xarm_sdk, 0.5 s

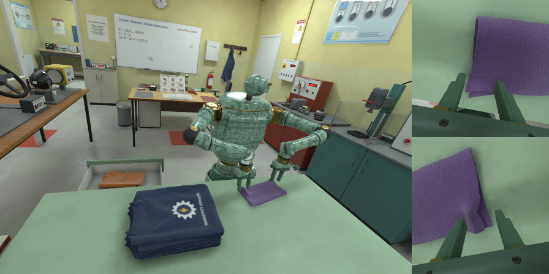R 471 -115 824, 7 11 -99, 14 -99 -10, 45. L 423 120 824, 5 -10 -99, 12 -99 10, 45. Base. Camera 1165 -594 1459, -87 28 -41, 25 96 13
right.set_servo_cartesian([470.9, -115.4, 824.0, -174.4, -5.1, 7.5])
right.set_gripper_position(350)
left.set_servo_cartesian([422.7, 120.2, 824.1, 174.0, -2.2, 6.9])
left.set_gripper_position(349)
base.move(0.0, 0.0, 0.0)

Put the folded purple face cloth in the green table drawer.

right.set_servo_cartesian([470.2, -111.1, 810.6, -174.9, -4.8, 8.5])
right.set_gripper_position(381)
left.set_servo_cartesian([418.0, 120.0, 810.9, 174.0, -2.2, 6.9])
base.move(0.2, 0.2, 0.0)
